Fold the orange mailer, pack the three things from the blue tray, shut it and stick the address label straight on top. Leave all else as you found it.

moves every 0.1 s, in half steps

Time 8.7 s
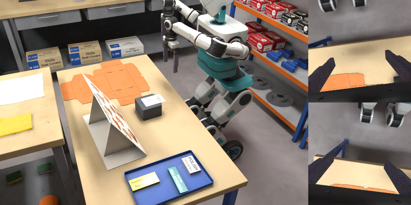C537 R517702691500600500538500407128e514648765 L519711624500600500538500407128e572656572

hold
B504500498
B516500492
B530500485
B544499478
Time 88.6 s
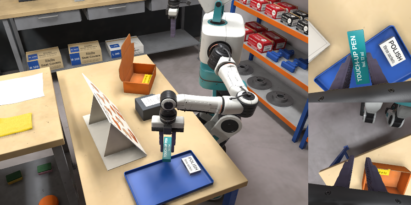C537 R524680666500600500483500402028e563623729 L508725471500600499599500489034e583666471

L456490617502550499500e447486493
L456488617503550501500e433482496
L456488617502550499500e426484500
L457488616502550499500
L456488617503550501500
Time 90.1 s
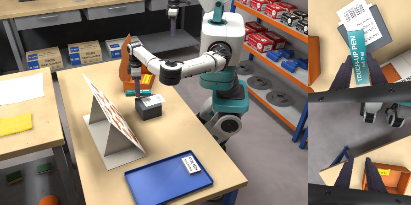C537 R524680666500600500483500402028e563623729 L472717566501600500502500400034e510647502

L469494619501538502500
L481496618501524502500
L493498621501510502500
L502500622e471490605
L507508618503500501500
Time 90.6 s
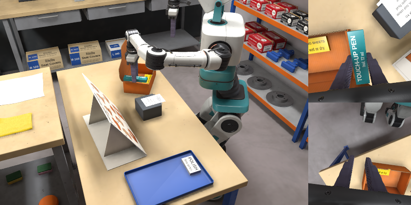C537 R524680666500600500483500402028e563623729 L467717597501600499482499402034e497646532

L506538597
L503574571
L500604538
L499614511
L499586498
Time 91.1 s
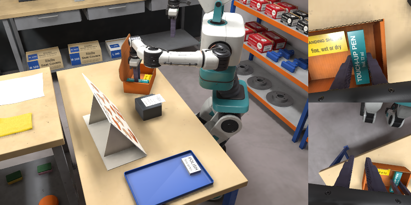C537 R524680666500600500483500402028e563623729 L469737617501600500482500402034e494657547

L499548496
L499518496
L499506496
hold
L500500500
L500500500500500500511
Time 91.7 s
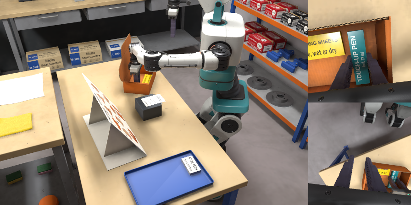C537 R524680666500600500483500402028e563623729 L469744616500600500482500402034e494660547

hold
hold
hold
L500490500
L500444500
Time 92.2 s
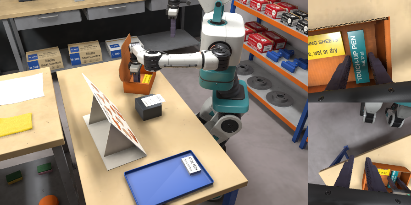C537 R524680666500600500483500402028e563623729 L469742616500600500482500402045e494660547

L499396496498500501510
L499382477
L498396450499500498523
L495434413
L495472386500498500522e521484395
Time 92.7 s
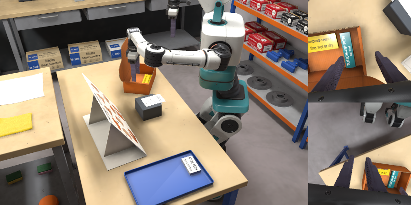C537 R524680666500600500483500402028e563623730 L468717602500600500483500402089e496647535

L498496372500492500500e530490390
L505502372499482498507
L521506376499460498500
L539508379499438498500
L550508388497424499500
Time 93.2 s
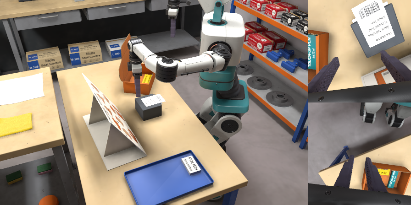C537 R524680666500600500483500402028e563623730 L473717568499600501519501402105e508647505

L555508396497416499500
L557510402499412498500
L557510400499412498500
L557510400499412498500
L557510402499412498500
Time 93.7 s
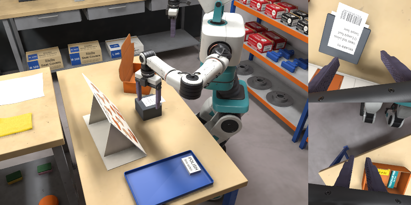C537 R524680666500600500483500402028e563623730 L489720541499600500586501448105e531652482

L555508403499412498500
L557508402499414498500
L557510402499414498500
L557510400499414498500
L555512401499414498500e611538491
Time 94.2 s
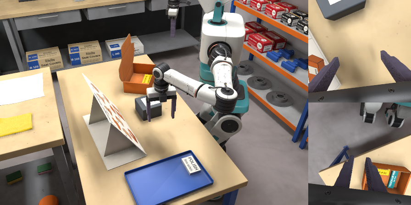C537 R524680666500600500483500402028e563623730 L505722513500600501596500529105e563660471

L557512402499414498500
L555512403499414498500
L557514400497414499500
L557512402497414499500e587526521
L557512402499414498500e577512522
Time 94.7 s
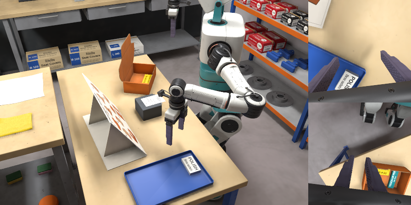C537 R524680666500600500483500402028e563623730 L520726487500600501543499590105e592669474

L555512401499414498500e567496522
L555512401497414499500
L555512403498414501500
L553512408498420501500e534506518
L531506443497450499500
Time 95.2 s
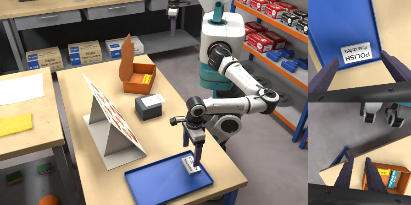C537 R524680666500600500483500402028e563623730 L535729461500600501467499594105e607669480

L509502482
L500500500
hold
L500506500
L501530502
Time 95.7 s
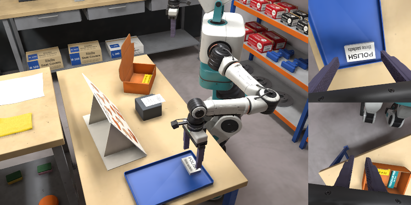C537 R524680666500600500483500402028e563623730 L536730460500600500465500594105e608669480

L502554506500502500500e506510504
L501560504e506512504
L499550503e503510503
L500534500e501508502
L500520500
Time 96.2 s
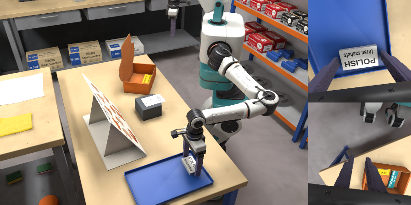C537 R524680666500600500483500402028e563623729 L536743461500600500465500594105e608671481

L500510500
hold
hold
L500498500500500500474
hold
hold
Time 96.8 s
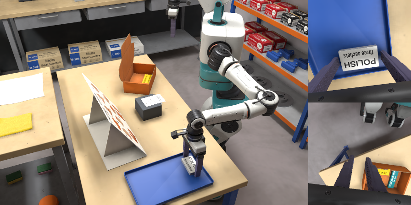C537 R524680666500600500483500402028e563623729 L536744461500600500465500594102e608672481

hold
hold
hold
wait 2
L492448509500508500500
L485402524500522500500e494486494
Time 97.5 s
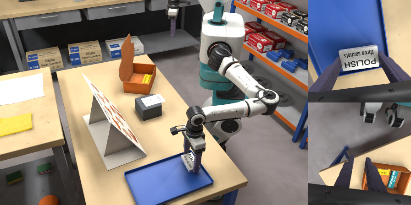C537 R524680666500600500483500402028e563623729 L535736462500600500470500595089e608670480

L469416557500550500500e476488487
L451454586502576499500e461490479
L443478598501588497500e449486473
L441484600500588500500e436484473
L442486602502588499500e428490474
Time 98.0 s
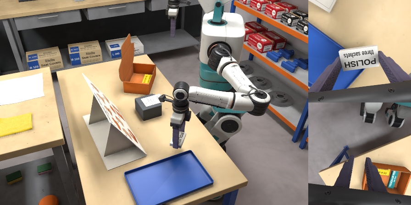C537 R524680666500600500483500402028e563623729 L521726486500600499542501591089e597667475

L441488600502588499500
L441488600502588499500
L443488600503588501500
L443488600503588501500
L441488600503588501500
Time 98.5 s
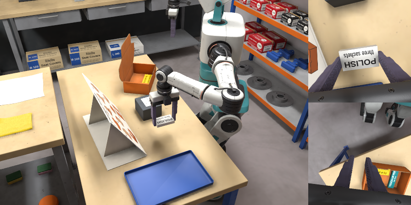C537 R524680666500600500483500402028e563623730 L505722514500600499596500528089e569661470

L441488600502588499500
L441490599500588500500
L443490598501588502500
L443490600503588501500e392476548
L441492600503588501500e397470557
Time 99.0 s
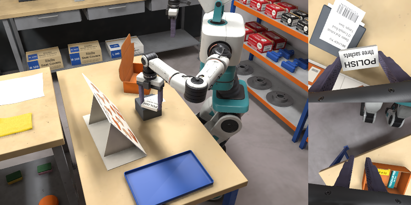C537 R524680666500600500483500402028e563623729 L489720541501600500584499446089e536654479

L441490599501586502500
L441490599501588502500
L443492600502588499500
L443492600503588501500
L444492602501586502500
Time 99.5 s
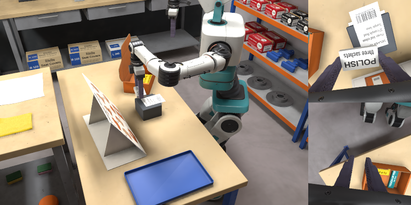C537 R524680666500600500483500402028e563623729 L473717569501600500516500401089e511649501

L452492612501574502500
L464494622501556502500e446492607
L482498627501530502500e457488610
L495498628
L502498630
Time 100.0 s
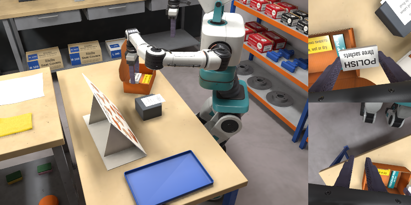C537 R524680666500600500483500402028e563623729 L467717599501600499481499402089e497648531

L505500632
L504500630
L503506626
L502536609
L501570584
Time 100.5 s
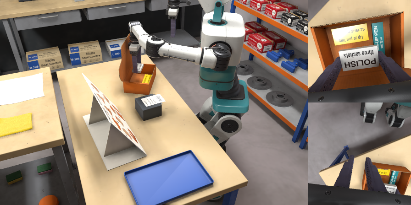C537 R524680666500600500483500402028e563623729 L469722636501600499481499402089e496651565

L499602547
L496616514
L495590498
L497550497
L499520496
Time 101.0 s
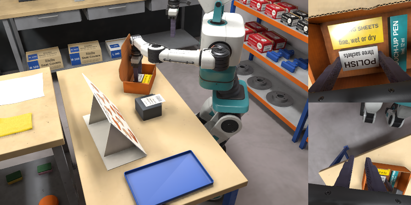C537 R524680666500600500483500402028e563623729 L469743640500600500482500402089e498663572

hold
hold
L500500500
L500500500500500500511
hold
hold
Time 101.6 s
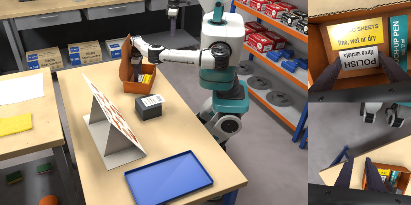C537 R524680666500600500483500402028e563623729 L469744640500600500482500402099e498664572

hold
R496498499500504500503 L500492500
R473490501497520499500 L502450499
R449480500493536498505 L505406496
R439476500492544496500 L511386488500496500500
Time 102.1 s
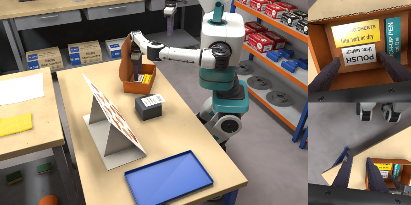C537 R518678666501600497469498405033e561622728 L469733639500600500482500402100e497658570

R437476501493546498500 L514388480502492499490
R436476499493546498500e480484479 L509394465503478497500
R436476499493546498503e482482479 L505398447504464494478
R436476499493546498500e480486477 L501404436506456494500
R436476499493546498500e480488477 L497410431506450492467
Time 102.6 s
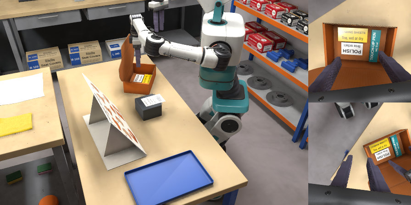C537 R501671666502599490431494428036e555619722 L471704628501600504507504400083e496643555

R435476501494546500500 L497410429506448492500
R435476501494546500503 L497410429506448492488e513456428
R435478501493546498500 L497410429506448494500
R433480502492546496500 L495410430506448494489
R433482502492546494500 L491410431508446491500
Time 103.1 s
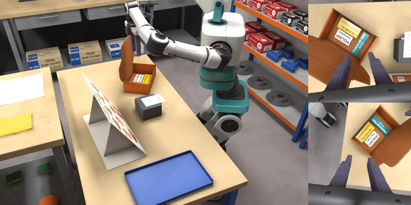C537 R482665666499599483406493465039e547616714 L470679609503599512554509417044e500632535

R431484503492544494500 L481414439507442489496
R429484503492542494500 L453430463506436487500
R432488504493542492500 L428448493507432485500
R442492505494536494500 L424470511506442485500
R455492505494528496500 L432484517502454489500
